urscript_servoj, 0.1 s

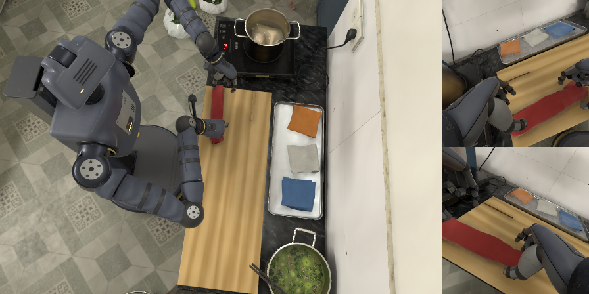R joints 72 19 -93 122 31 -84 108, 421 75 805, -1 31 -95, 100 5 0, 41, tips 15 8 125, 15 85 126, 6 44 74, -10 40 66, -21 39 60. L joints 69 77 -76 130 67 -57 65, 439 228 847, -13 -34 -93, -99 1 13, 39, tips 15 -10 124, 15 -84 125, 6 -44 74, -10 -40 66, -21 -39 60. Torso joints 580. Base. Camera 473 -404 2007, -2 31 -95, 100 9 1
servoj([1.2574, 0.3271, -1.6168, 2.1298, 0.5437, -1.4588, 1.8860]) # right
rq_move(145) # right
set_thumb([0.015, 0.008, 0.125]) # right
set_index([0.015, 0.085, 0.126]) # right
set_middle([0.006, 0.044, 0.074]) # right
set_ring([-0.010, 0.040, 0.066]) # right
set_little([-0.021, 0.039, 0.060]) # right
servoj([1.2021, 1.3487, -1.3259, 2.2749, 1.1662, -0.9905, 1.1258]) # left
rq_move(150) # left
set_thumb([0.015, -0.010, 0.124]) # left
set_index([0.015, -0.084, 0.125]) # left
set_middle([0.006, -0.044, 0.074]) # left
set_ring([-0.010, -0.040, 0.066]) # left
set_little([-0.021, -0.039, 0.060]) # left
set_torso([0.580])
set_base([0.000, 0.000, 0.0000])

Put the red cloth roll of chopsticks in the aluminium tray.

servoj([1.2502, 0.3274, -1.6215, 2.1275, 0.5349, -1.4555, 1.8866]) # right
set_thumb([0.015, 0.008, 0.124]) # right
set_middle([0.006, 0.044, 0.073]) # right
set_little([-0.021, 0.039, 0.059]) # right
rq_move(151) # left
set_base([0.000, 0.000, -0.0003])
